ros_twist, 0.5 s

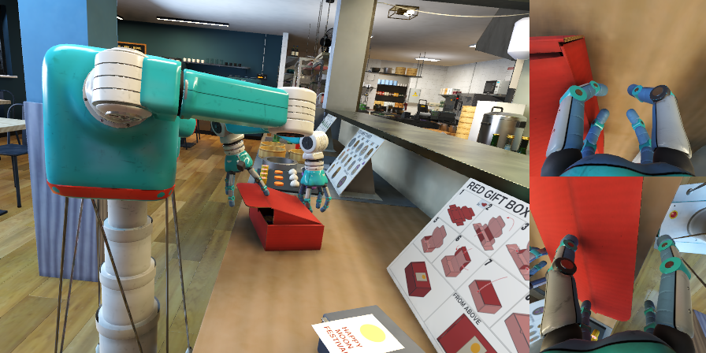R 325 44 879, 34 0 -94, -66 71 -24, 126, tips 0 -73 124, 72 0 124, 0 73 124, -73 0 123. L 559 65 824, 11 -9 -99, 73 69 2, 41, tips 0 27 123, 27 0 123, 0 -27 123, -28 0 123. Base. Camera 150 -870 1180, 23 94 -26, 97 -22 10

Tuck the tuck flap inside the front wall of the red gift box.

right_twist: {linear: {x: 0.045, y: -0.001, z: 0.111}, angular: {x: 0.01, y: 0.21, z: 0.00}}
right_gripper: {position: 0.126}
right_thumb: {thumb_x: 0.000, thumb_y: 0.000, thumb_z: 0.000}
right_index: {index_x: 0.000, index_y: 0.000, index_z: 0.000}
right_middle: {middle_x: 0.000, middle_y: 0.000, middle_z: 0.000}
right_ring: {ring_x: 0.000, ring_y: 0.000, ring_z: 0.000}
left_twist: {linear: {x: 0.000, y: 0.000, z: 0.000}, angular: {x: 0.00, y: 0.00, z: 0.00}}
left_gripper: {position: 0.043}
left_thumb: {thumb_x: 0.000, thumb_y: 0.000, thumb_z: 0.000}
left_index: {index_x: 0.000, index_y: 0.000, index_z: 0.000}
left_middle: {middle_x: 0.000, middle_y: -0.003, middle_z: 0.002}
left_ring: {ring_x: 0.000, ring_y: 0.000, ring_z: 0.000}
cmd_vel: {linear: {x: 0.000, y: 0.000}, angular: {z: 0.000}}
